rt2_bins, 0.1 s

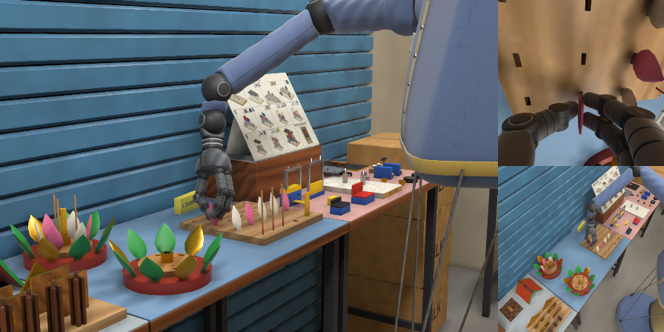R 658 -364 38, -8 42 -91, -87 42 27, 2, tips 0 -14 176, 15 11 178, -15 10 178. Base. Camera 274 1370 503, 16 -97 -19, -99 -16 -1

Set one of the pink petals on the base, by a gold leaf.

0 128 128 133 128 128 128 255 128 128 128 128 128 128 128 128 128 128 128 128
